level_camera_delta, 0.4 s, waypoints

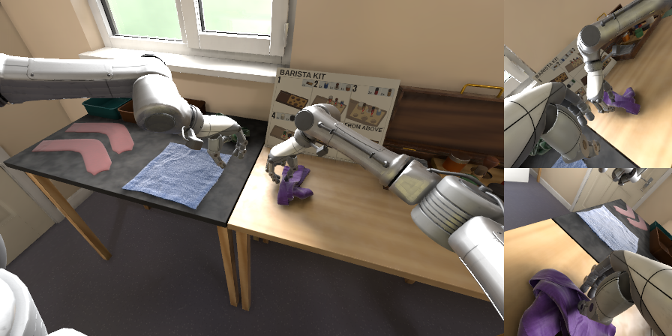R 100 519 535, 10 99 -1, -99 10 12, 12, tips 17 38 133, 25 67 135, 7 66 135, -11 44 70. L -55 371 456, 11 99 10, -71 15 -69, 34, tips 14 -26 134, 25 -76 135, 7 -76 135, -11 -43 71. Base. Head 17 41. Camera 548, 0 66 75, 100 0 0

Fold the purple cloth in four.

R503500501500500500493t500502501i500494500m500494500r500499501 L500500500t500500500i500501500m500500500r500500500 B500500500
